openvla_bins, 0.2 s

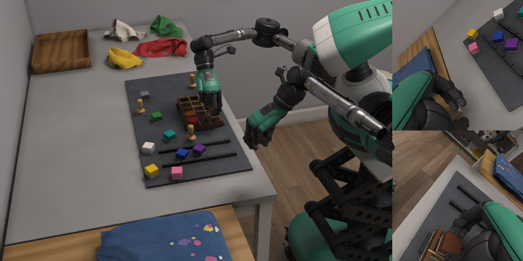R 61 -77 1610, 3 83 55, 21 54 -82, 27, tips 15 25 125, 25 66 126, 7 68 125, -10 42 56, -22 41 51. L 180 36 1315, 6 82 57, 97 -18 16, 15, tips 15 -32 125, 24 -62 126, 6 -62 125, -10 -40 66, -21 -39 59. Base. Camera 1721, -4 -82 -56

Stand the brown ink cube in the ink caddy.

128 129 128 127 130 130 33 128 128 128 128 128 128 128 128 128 128 128 128 128 128 128 128 128 128 128 128 128 41 128 128 128 128 128 128 128 128 128 128 128 128 128 128 128 128 128 128
